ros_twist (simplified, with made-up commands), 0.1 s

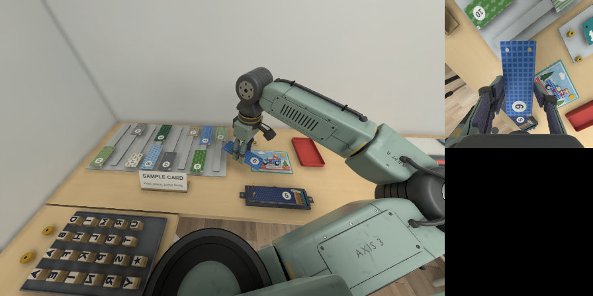R 571 -159 932, 1 -1 -100, 65 -76 1, 55. Base. Head -11 47. Camera 235 -15 1334, 67 -13 -73, -19 -98 0

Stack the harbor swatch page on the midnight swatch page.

twist: {linear: {x: -0.203, y: -0.201, z: -0.003}, angular: {x: 0.01, y: 0.00, z: 0.92}}
gripper: {position: 0.048}
cmd_vel: {linear: {x: 0.000, y: 0.000}, angular: {z: 0.00}}
head: {pan: 0.00, tilt: 0.00}
